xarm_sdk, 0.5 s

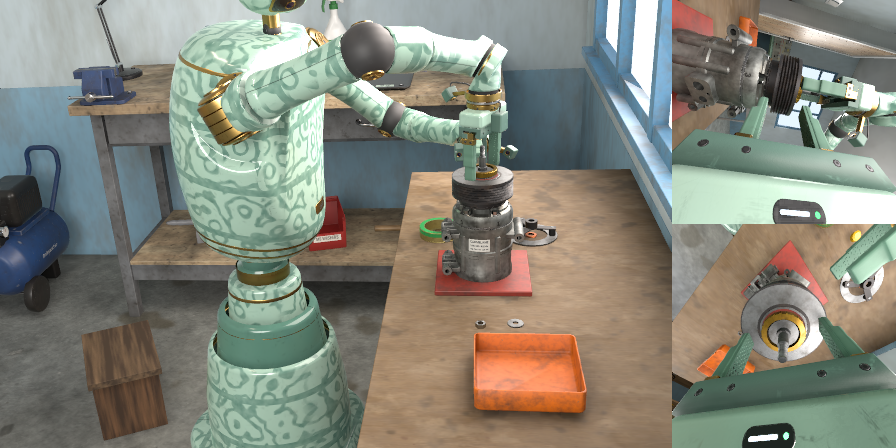R 522 -80 238, -1 -1 -100, 35 94 -2, 92. L 504 27 200, 19 -98 0, 0 0 100, 44. Base. Camera 680 -1615 797, -27 88 -40, 96 26 -7
right.set_servo_cartesian([521.6, -80.5, 238.1, -179.1, -0.4, 159.5])
right.set_gripper_position(711)
left.set_servo_cartesian([503.6, 27.0, 199.6, 90.0, -0.3, 11.1])
left.set_gripper_position(343)
base.move(0.0, 0.0, 0.0)

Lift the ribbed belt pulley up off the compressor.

right.set_servo_cartesian([521.9, -80.6, 238.1, -179.1, -0.4, 130.0])
right.set_gripper_position(349)
left.set_servo_cartesian([503.6, 26.9, 199.6, 90.1, -0.3, 11.1])
base.move(0.0, -0.1, 0.0)
